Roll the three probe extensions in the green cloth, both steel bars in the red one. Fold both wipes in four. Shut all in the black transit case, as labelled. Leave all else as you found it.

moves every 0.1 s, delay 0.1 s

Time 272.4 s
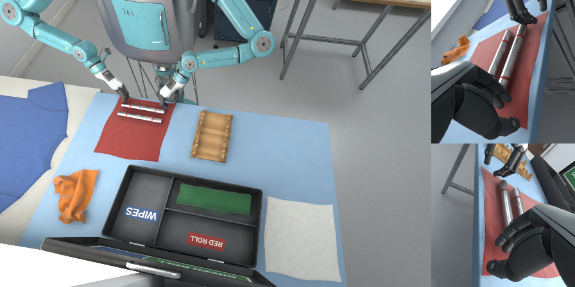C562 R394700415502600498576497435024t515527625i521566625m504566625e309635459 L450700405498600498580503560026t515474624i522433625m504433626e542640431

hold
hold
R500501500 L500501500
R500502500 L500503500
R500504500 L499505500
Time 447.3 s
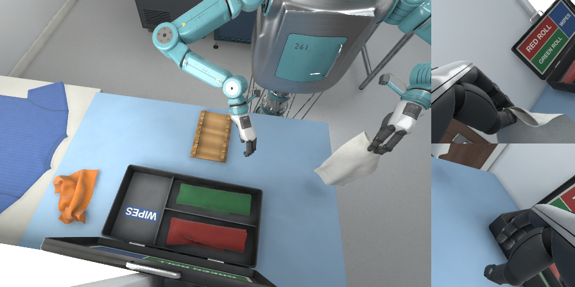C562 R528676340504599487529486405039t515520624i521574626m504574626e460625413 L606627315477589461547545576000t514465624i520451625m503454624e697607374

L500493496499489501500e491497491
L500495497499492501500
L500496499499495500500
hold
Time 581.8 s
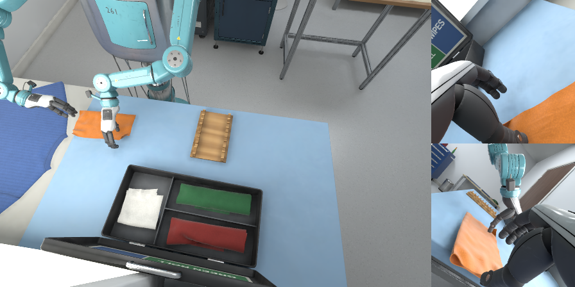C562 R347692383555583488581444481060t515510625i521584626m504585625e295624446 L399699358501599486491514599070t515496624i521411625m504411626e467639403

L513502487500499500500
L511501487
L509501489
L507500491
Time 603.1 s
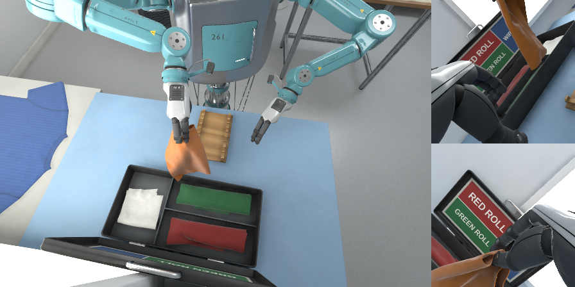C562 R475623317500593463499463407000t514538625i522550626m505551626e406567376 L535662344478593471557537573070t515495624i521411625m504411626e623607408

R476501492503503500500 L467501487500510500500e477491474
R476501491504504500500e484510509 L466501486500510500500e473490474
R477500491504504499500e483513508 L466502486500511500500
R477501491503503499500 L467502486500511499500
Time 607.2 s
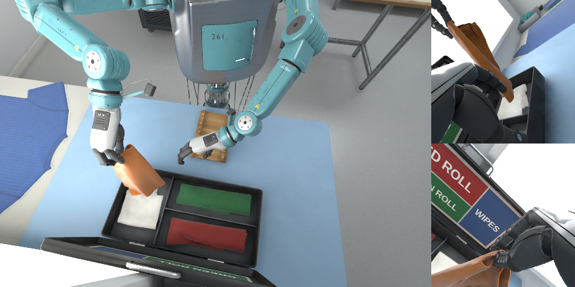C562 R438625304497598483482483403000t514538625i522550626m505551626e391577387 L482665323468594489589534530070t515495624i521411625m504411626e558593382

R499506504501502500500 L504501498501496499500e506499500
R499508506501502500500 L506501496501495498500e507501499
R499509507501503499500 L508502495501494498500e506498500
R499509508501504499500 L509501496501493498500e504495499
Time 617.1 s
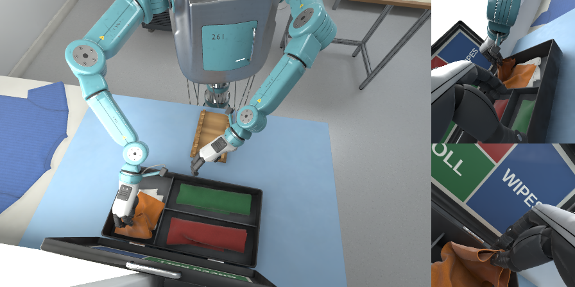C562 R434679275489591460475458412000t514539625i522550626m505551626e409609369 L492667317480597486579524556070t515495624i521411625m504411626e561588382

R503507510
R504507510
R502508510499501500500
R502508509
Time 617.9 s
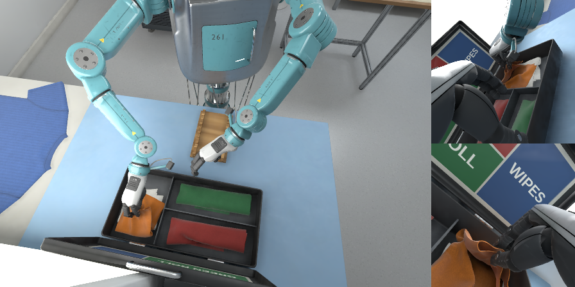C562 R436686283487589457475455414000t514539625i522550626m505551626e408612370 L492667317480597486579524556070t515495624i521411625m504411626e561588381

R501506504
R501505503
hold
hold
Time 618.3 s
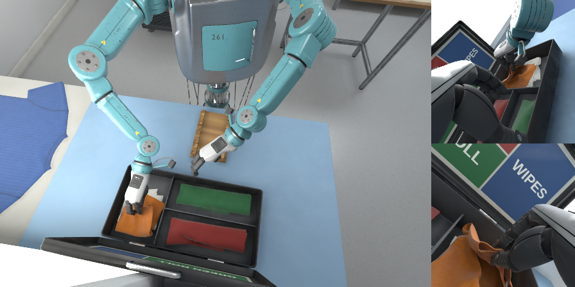C562 R436688284487589457475455414000t514539625i522550626m505551626e409614370 L492667317480597486579524556070t515495624i521411625m504411626e561588381

hold
R501500501500500501500
R501500503500500502500
R502501504501500503500
R502501505501500504500
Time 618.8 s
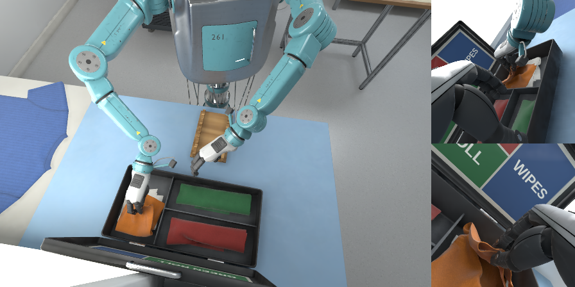C562 R437688285486589457476454414000t514539625i522550626m505551626e409614370 L492667317480597486579524556070t515495624i521411625m504411626e561588381

R503501506501500505500
R504502507502500506500
R505502507502500506500
R504502507502500506500
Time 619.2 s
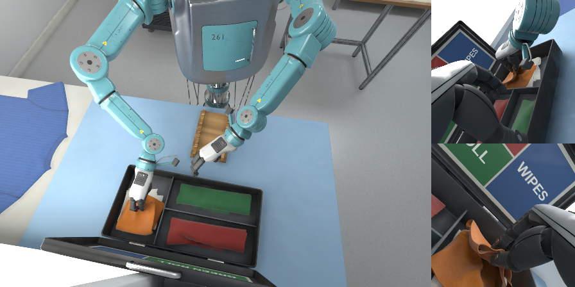C562 R438689288479589459479455413000t514539625i522550626m505551626e410614369 L492667317480597486579524556070t515495624i521411625m504411626e561588381

R503503507502500506500e507498496
R504504506501500506500
R503506504500500503500
R501508502499500500500
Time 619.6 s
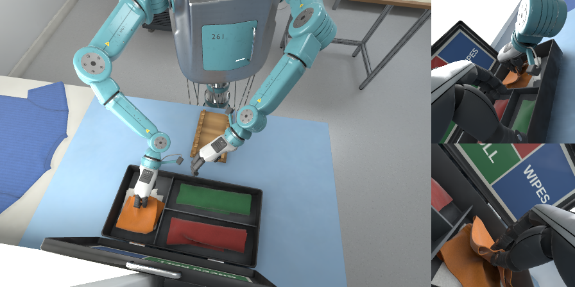C562 R439690291472587460483455412000t514539625i522550626m505551626e413614368 L492667317480597486579524556070t515495624i521411625m504411626e561588382

R500508500499500498500
R501506500499500498500
R501505500499500499500
hold
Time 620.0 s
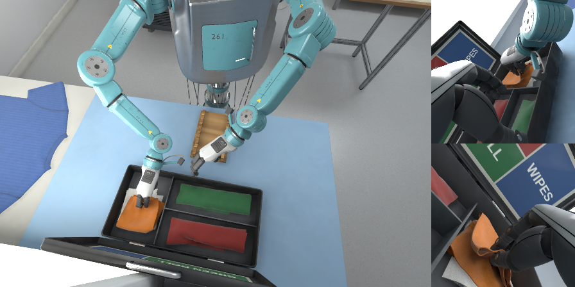C562 R440693291473587459482454413000t514539625i522550626m505551626e413616368 L492667317480597486579524556070t515495624i521411625m504411626e561588382

R500501500
hold
hold
R500499500501500500500t503521492i497488495m499493496
R500498501502500499500t502514495i498494497m499496497
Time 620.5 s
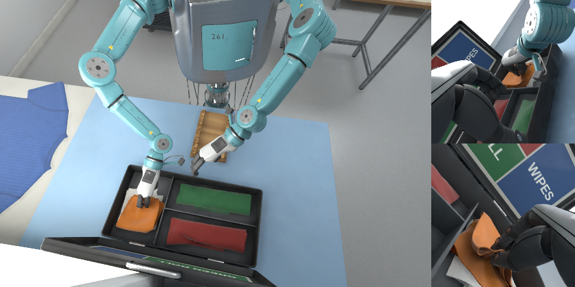C562 R440694291473587459482454413000t513539625i522550626m505551626e413616368 L492667317480597486579524556070t515495624i521411625m504411626e561588382

R501497503503501498500t502500499i499505500m499506499
R501497505503501497500t502502499i500502499m500502499
R500497506504500495500t502495500i500507500m501507500
R499497506505499494500t502497500i500504500m500503500
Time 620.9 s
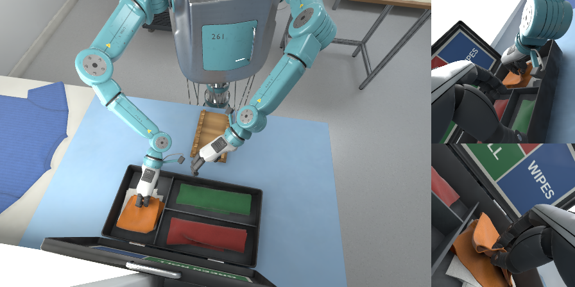C562 R440692293477590464480459411002t514538624i521555625m504555625e411614369 L492667317480597486579524556070t515495624i521411625m504411626e561588382

R500495504505499495500t501492500i500509500m500507500
R500493502504499496500t500498500i500502500m500502500
R499490501505499496500t500494500i500506500m500506500
R499486500506498495500t500498500i500502500m500503500
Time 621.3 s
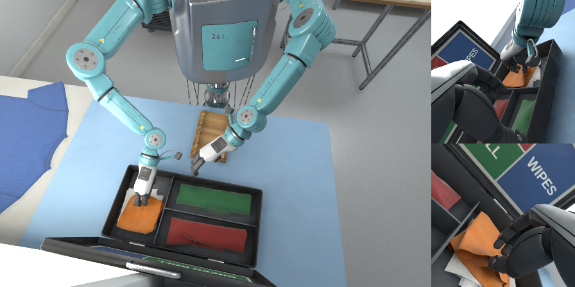C562 R440690295484594470479467408014t515533624i521561625m504561625e407611371 L492667317480597486579524556070t515495624i521411625m504411626e561588382

R499483497505497495500t500493500i500507500m500507500
R498482496505496495500t500498500i500502500m500502500e491484503
R498483496505497495500t500493500i500506500m500506500
R498485496504497496500t500498500i500501500m500502500
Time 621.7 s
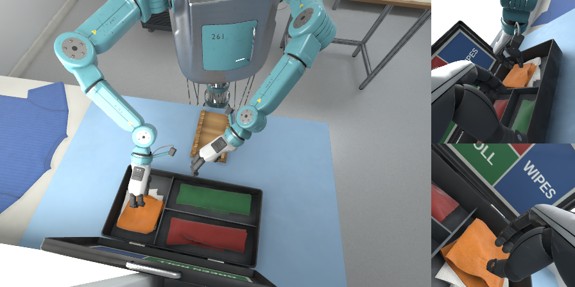C562 R440682293493597477481476405024t515527624i521567625m504567625e403604372 L492667317480597486579524556070t515495624i521411625m504411626e561588382

R498489496503498497500t500493500i500506500m500507500
R499492497t500489500i500511500m500511500
R500496499501499499500t500485500i500515500m500515500
R500499500t500488500
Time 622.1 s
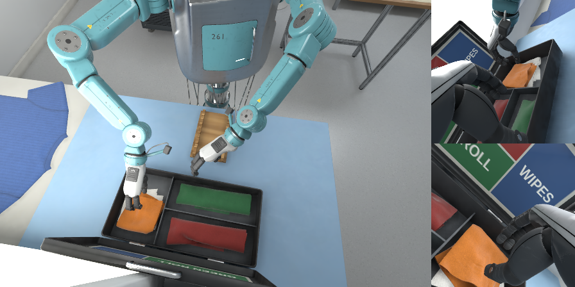C562 R440679292496598479483479404048t515516625i521578626m504579625e401602373 L492667317480597486579524556070t515495624i521411625m504411626e561588382

R499500500500500500500
hold
Rt500501500i500499500m500499500
R499502498i500499500
R498503495502501500500t500504500i500497500m500497500
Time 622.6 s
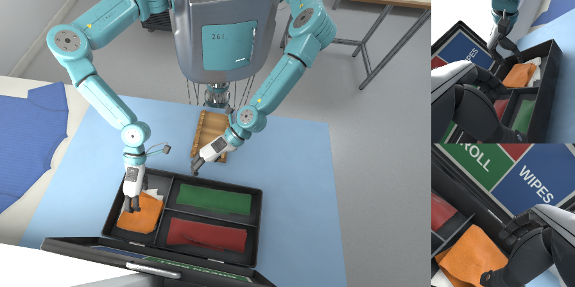C562 R439679292496598479483479404058t515510625i521583625m504584625e401602373 L492667317480597486579524556070t515495624i521411625m504411626e561588382

R497505491503501499500t500503500i500499500m500499500
R495506488504502499500t500508500i500495500m500498500
R494508486505502499500t500504500m500495500
R493508484505502499500t500504500i500493500m500492500
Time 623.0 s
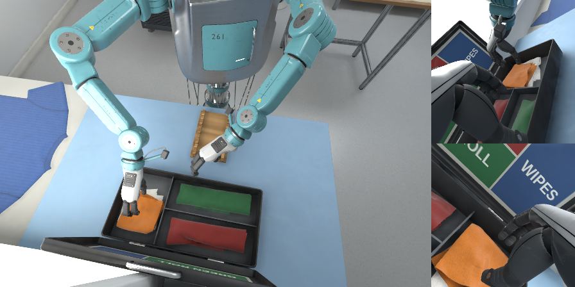C562 R437681288497599484480484403050t515516625i521580625m504581625e405603370 L492667317480597486579524556070t515495624i521411625m504411626e561588382

R493508483505502499500t500504500i500495500m500495500
R493508483505502499500t500506500i500493500m500494500
R493510484506502499500t500509500m500495500
R494511486505502499500t500504500i500495500m500495500
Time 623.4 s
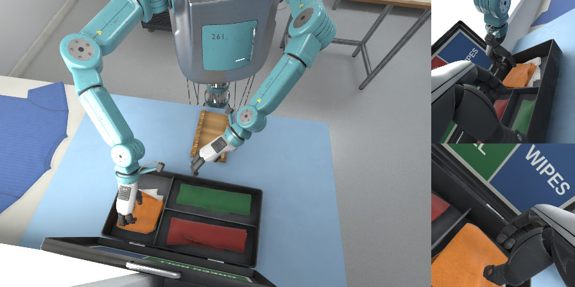C562 R434685282498600493477492403036t515521625i521572626m504573625e413605366 L492667317480597486579524556070t515495624i521411625m504411626e561588382

R496512490t500504500i500495500m500495500
R498512495501501500500i500498500m500499500
R499511498t500509498i500495499m500498499e509505497
R500508498t500502500i500498500m500499500
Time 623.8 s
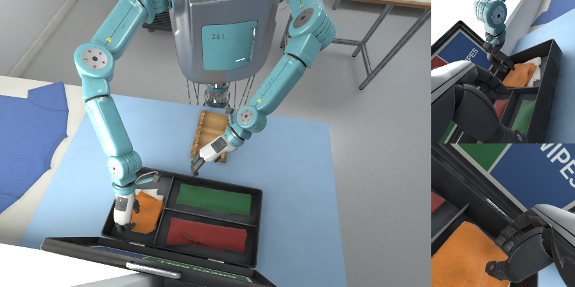C562 R433690278499600497475497403027t515526625i521567625m504569625e418609364 L492667317480597486579524556070t515495624i521411625m504411626e561588382

R500508499t500506499i500495499m500497500
R500510500t500497500i500501500m500499500
R499510500t500497500m500499500
R500508500
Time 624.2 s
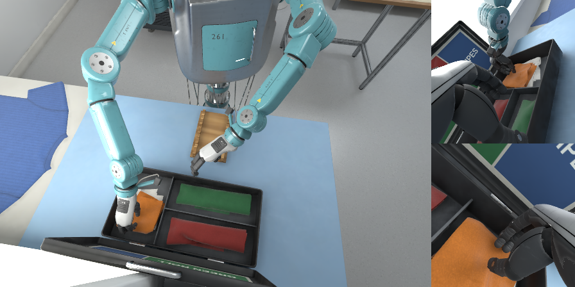C562 R433694278499600497475497403021t515530624i521564625m504566625e420611364 L492667317480597486579524556070t515495624i521411625m504411626e561588382

R501506500
R500504500
hold
hold
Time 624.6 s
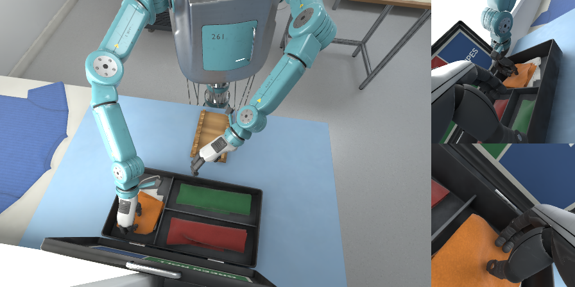C562 R433696278499600497475497403024t515527624i521566625m504566625e421613364 L492667317480597486579524556070t515495624i521411625m504411626e561588382

R500497500
R501493500
R503487499
R506485499
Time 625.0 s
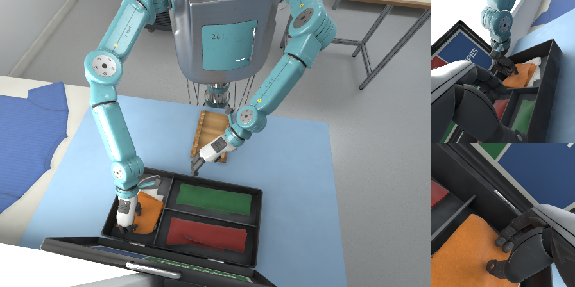C562 R433694278499600497475497403024t515527624i521566625m504566625e420611364 L492667317480597486579524556070t515495624i521411625m504411626e561588382

R511488498
R515492497
R518496497
R518499497
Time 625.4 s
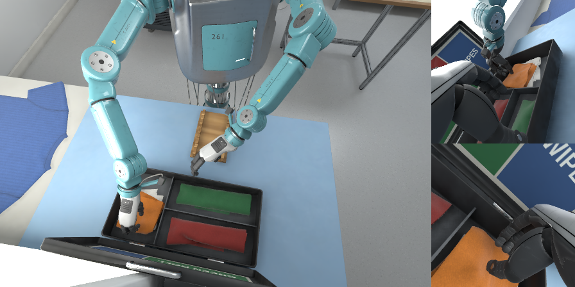C562 R438690277499600497475496403024t515527624i521566625m504566625e422609363 L492667317480597486579524556070t515495624i521411625m504411626e561588382

R517504497
R514509498
R508511499
R503510500
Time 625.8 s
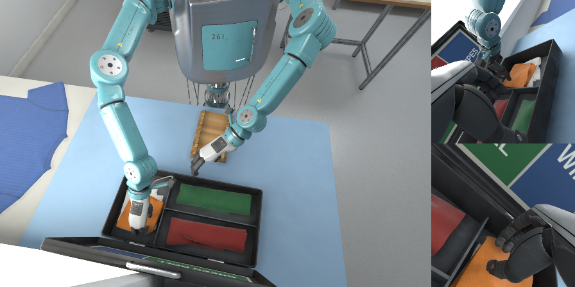C562 R445692276499600497475497403024t515527624i521566625m504566625e427612361 L492667317480597486579524556070t515495624i521411625m504411626e561588382

R500509500
R500508500
R500506500
R499505500
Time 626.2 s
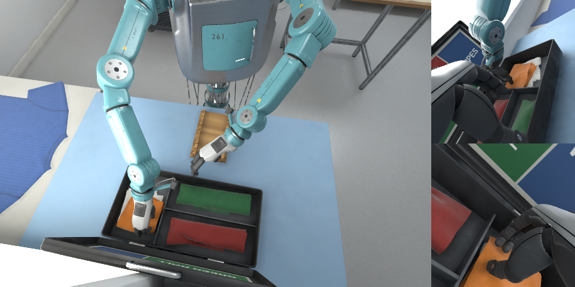C562 R445696276499600497475497403024t515527624i521566625m504566625e429614362 L492667317480597486579524556070t515495624i521411625m504411626e561588382

hold
R500500500
R501496500e499494498
R500493500e498491498
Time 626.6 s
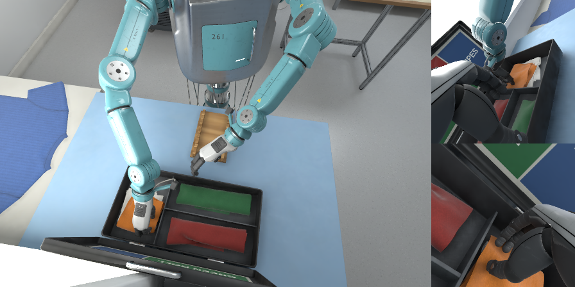C562 R445696276499600497475497403024t515527624i521566625m504566625e429614361 L492667317480597486579524556070t515495624i521411625m504411626e561588381

R499491500
R500490501
R499487501
R499482501499500500500
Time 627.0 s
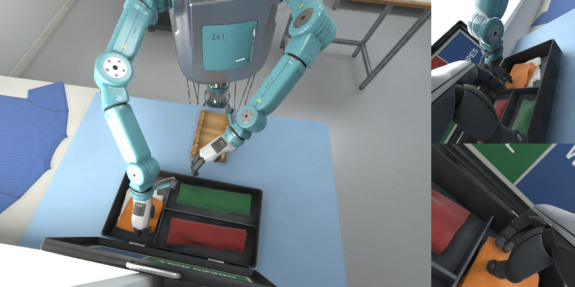C562 R445692276499600497475497403024t515527624i521566625m504566625e427610361 L492667317480597486579524556070t515495624i521411625m504411626e561588382

R498478503497499501500
R498476506495498501500
R497475508493497501500
R497475508493497501500
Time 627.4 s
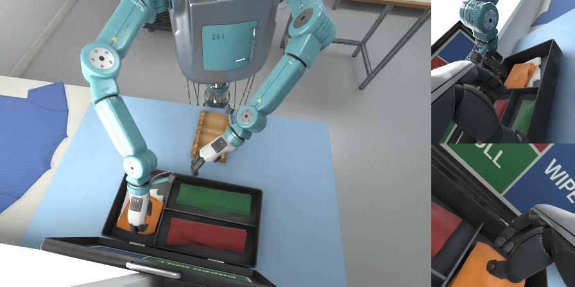C562 R444683277498600491477491403024t515527624i521566625m504566625e418603363 L492667317480597486579524556070t515495624i521411625m504411626e561588382

R497478507494497501500
R498481505494497501500e485488507
R498486504496498501500
R498490503497499501500
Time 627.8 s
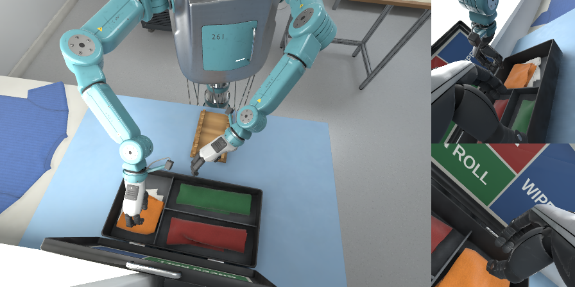C562 R443674280497598481482481404024t515527624i521566625m504566625e411598367 L492667317480597486579524556070t515495624i521411625m504411626e561589382

R499495501
hold
hold
hold
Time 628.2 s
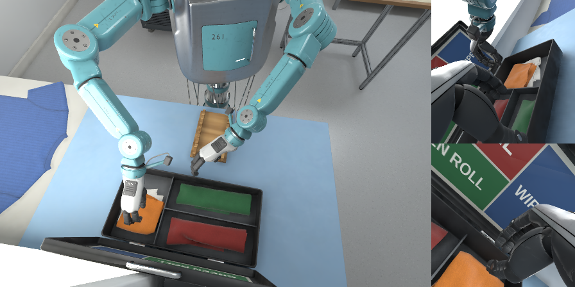C562 R443672280496598479482479404024t515527624i521566625m504566625e410598367 L492667317480597486579524556070t515495624i521411625m504411626e561588382

R502495500 L504499502
R504489500499500500500i500501500m500501500 L508498504499501501500
R508481500497500500500 L514496507498501502500
R511475500496500501500t500499500 L518495509498501503500
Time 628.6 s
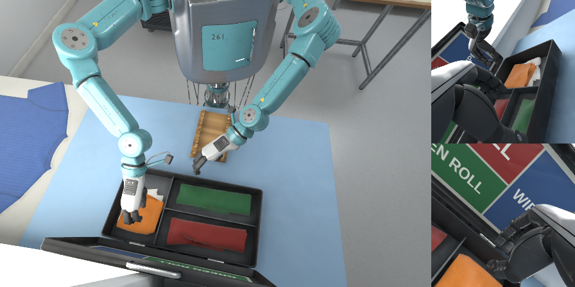C562 R444667280496597477482477404025t515527624i521567625m504567625e409596367 L495667319479597485580526555070t515495624i521411625m504411626e567588381

R513469500496500501500 L522492511498501504500
R514465499495500501500i500501500 L524492512498502504500
R515464499495500501500e502483500 L525492513498502504500
R515464499495500501500t500499500m500501500 L525492513498502505500
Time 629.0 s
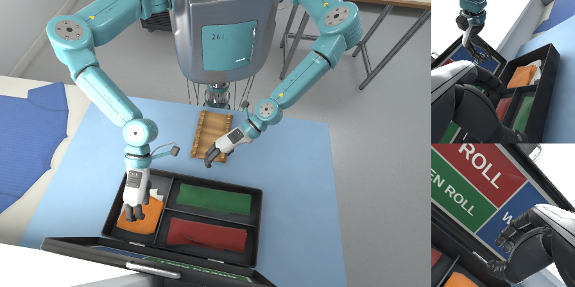C562 R450653279495595470483470406026t515526624i521567625m504567625e409591368 L505663324473595482579532552070t515495624i521411625m504411626e584588383

R515464499495500501500 L525492513497502505500
R515465498495500501500i500501500 L525492513497502504500
R516465496495500501500 L525492513498502504500
R516465494495500501500m500501500e510486497 L525492513498502505500
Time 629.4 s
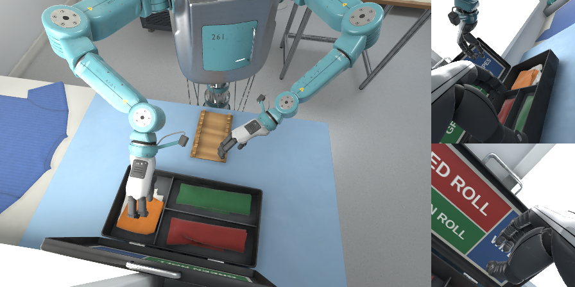C562 R457637278493593463483463409027t515526624i521568625m504568625e411585367 L515659329466592479578540548070t515495624i521411625m504411626e600591389

R516465491495500501500e512484497 L525493512498502505500
R516466490495500501500e515486495 L525492512498502504500
R515467488495500501500e514489496 L525493513498502504500
R515467487495500501500t500499500i500501500e516488496 L525492513497502504500
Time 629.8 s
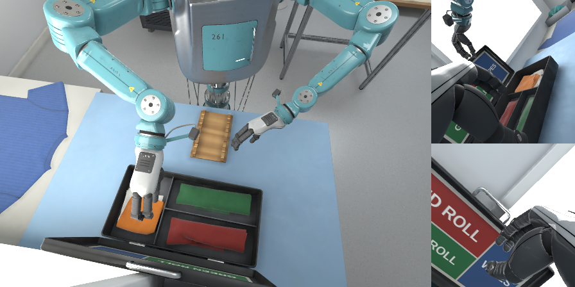C562 R463622274492590456484456412028t515526624i521568625m504569625e417579365 L526656335459588477576547545070t515495624i521411625m504411626e613594397

R515468487495500501500 L525493513498502504500e526510523
R516467485494500501500 L525492512498502505500e524510524
R514472481494500501500 L525493513498502505500e521508523
R511476476493500501500 L525492512497502504500e519506523
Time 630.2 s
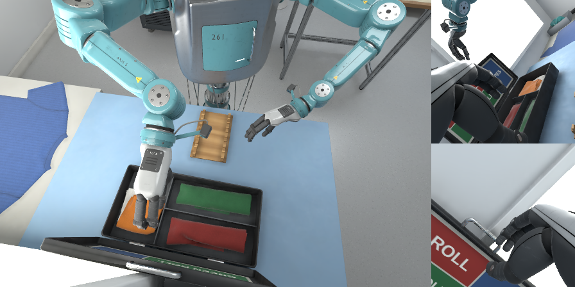C562 R470609267491586450484449416029t515525624i521569625m504569625e425575363 L536652340453585475574553541070t515495624i521411625m504411626e624598407

R506487473494500501500 L522493511498502504500
R503496473496500500500 L519494510498501503500
R500501478497500500500 L514496508499501502500
R499501484 L510497505499501502500
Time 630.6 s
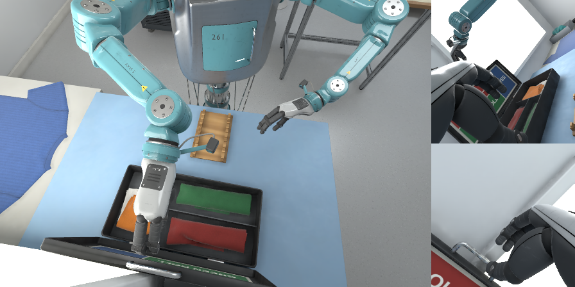C562 R471605256490583444485444419029t515525624i521569625m504569625e434578360 L545649344449582473572558538070t515495624i521411625m504411626e630599416

R499501492 L505498502
R500501498499499500500
hold
hold
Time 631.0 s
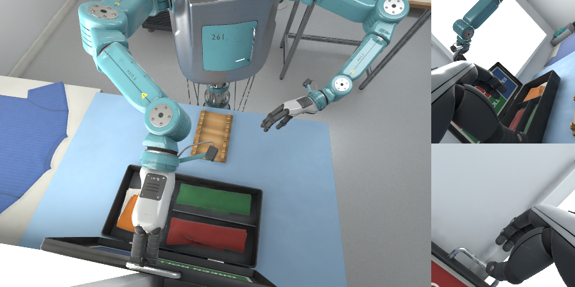C562 R471606253490582443486442419029t515525624i521569625m504569625e435579360 L546649345448581473572559537070t515495624i521411625m504411626e630600417

L500500500
hold
R500501499
R499502497
R500505496t500501500i500499500
R500507494t501505499i500497499m500498499
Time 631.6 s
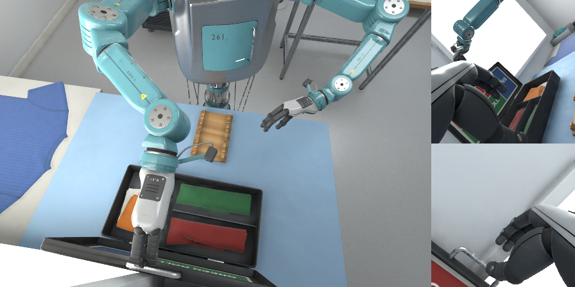C562 R471606253490582443485442420029t515525624i521569625m504569625e436580359 L546649345448581473572559537070t515495624i521411625m504411626e630600417

R499509493t500501500i500499500m500499500
R499510492t500503500i500498500m500499500
R498512491t500498501i500502501m500501501
R498512490t500503500i500498500m500499500
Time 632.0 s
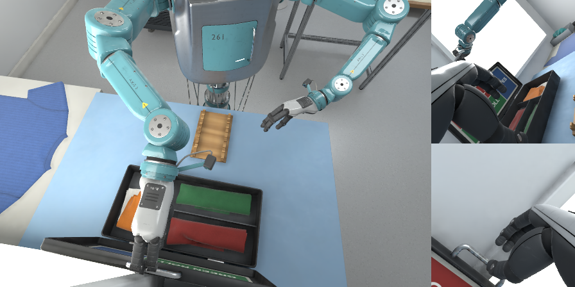C562 R471610250490582443485443419025t515528624i521567625m504568625e439583358 L546649345448581473572559537070t515495624i521411625m504411626e630600417

R498512490t500498500i500501500m500500501
R498513489t500498500m500503501
R497515488i500501500m500507502
R496516488m500511503
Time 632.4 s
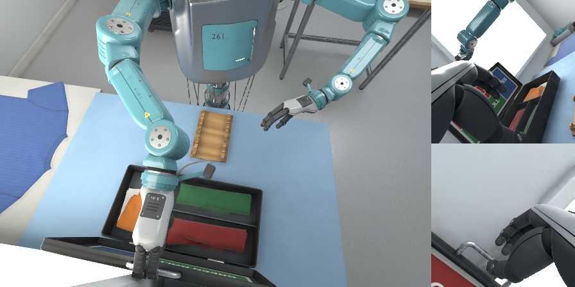C562 R471614247490581442486442420022t515526624i521568625m504559623e444587357 L546649345448581473572559537070t515495624i521411625m504411626e630600417

R493514489501501500500m500513503
R493508494m499507501
R494504499t500501500i500499500m499500500
Rt501508499i500496499m499496499
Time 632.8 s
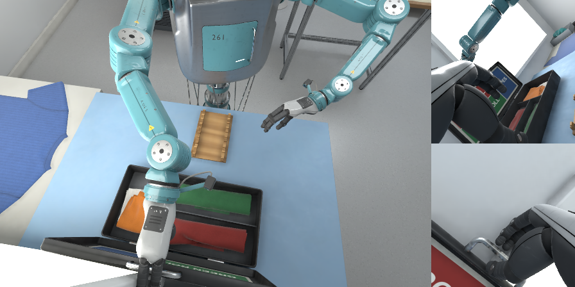C562 R471619243490581443487442420029t515526624i521568625m505571626e448590357 L546649345448581473572559537070t515495624i521411625m504411626e630600417

R494503500t501516496i500491498m499492498
R494503501t502525491i499485495m499489496
Rt503526489i499483494m499487496
R495501501
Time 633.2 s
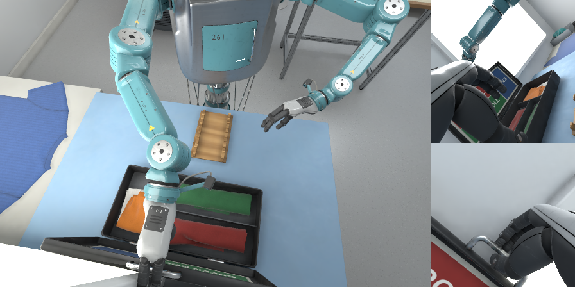C562 R471619244490582443487442419007t516541620i521560623m505565623e447590357 L546649345448581473572559537070t515495624i521411625m504411626e630600417

Ri500485495
R494500501t502519492i500483494
Rt502519491i499482493m500494499
Rt502520491m500492499
